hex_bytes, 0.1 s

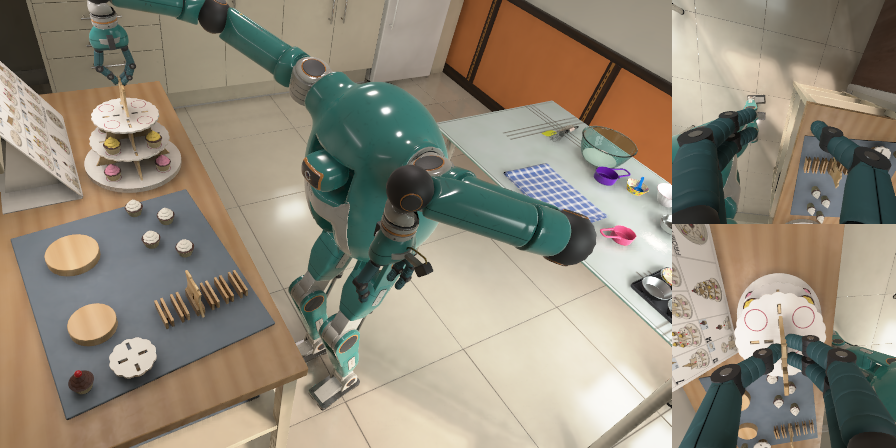R -491 711 1230, 4 100 3, 89 -5 46, 1, tips 0 -9 145, 12 9 146, -12 9 147. L 177 697 578, 0 100 -1, -80 0 -59, 60, tips 0 39 145, 12 -38 147, -12 -38 146. Base. Camera 981, 9 69 72, 99 -13 0

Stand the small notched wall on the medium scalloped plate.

7F57ED8397EC7E77FDFFF800800800800800800800800800800800800800800800873800800800800800800800800800800800800
